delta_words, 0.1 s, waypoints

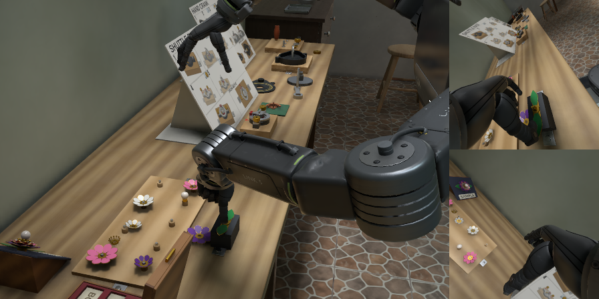R -40 312 1012, 0 100 0, -99 0 15, 81, tips 13 -10 103, 18 89 104, 3 90 105, -11 90 102, -24 88 86. L -1 521 777, 0 100 0, 10 0 -100, 37, tips 13 -5 95, 13 -74 96, 5 -36 62, -8 -34 56, -18 -33 50. Base. Camera 582, 0 45 89, 100 -1 0

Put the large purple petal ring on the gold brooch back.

R left 1 tipaway 0 L left 26 down 4 cw 5 tipleft 1 close 1t500500500i500500500m500500500r500500500l500500500 B500500500
